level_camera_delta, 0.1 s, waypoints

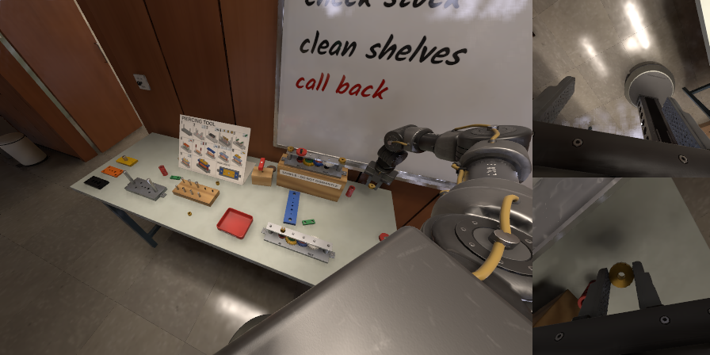R 502 629 558, 11 99 11, 72 0 -69, 29. L -574 273 86, 0 100 0, 88 0 47, 110. Base. Head -28 46. Camera 721, 0 72 70, 100 0 0

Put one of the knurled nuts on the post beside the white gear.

R494490489488500511490 L500500501 B500500500 E503501
